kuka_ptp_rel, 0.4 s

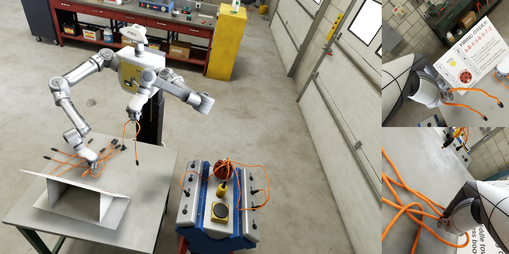R joints 76 30 -87 81 97 -32 -42, 699 49 40, 24 5 -97, -8 100 3, 0, tips 17 43 134, 18 54 135, 7 48 68, -12 46 61. L joints 72 75 -35 130 78 -96 65, 574 268 427, 0 1 -100, -100 3 0, 0, tips 18 -44 134, 18 -55 136, 7 -48 68, -11 -47 61. Torso joints 775. Base. Camera 1325 742 1200, -73 -17 -66, -34 93 14

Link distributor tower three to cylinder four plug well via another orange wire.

R: PTP_REL {A1 -0.16, A2 -0.14, A3 0.06, A4 -0.26, A5 0.04, A6 -0.01, A7 -0.24}
R: GRIP(0.1)
L: PTP_REL {A1 0.65, A2 -0.29, A3 0.00, A4 -0.65, A5 0.29, A6 -0.40, A7 -0.29}
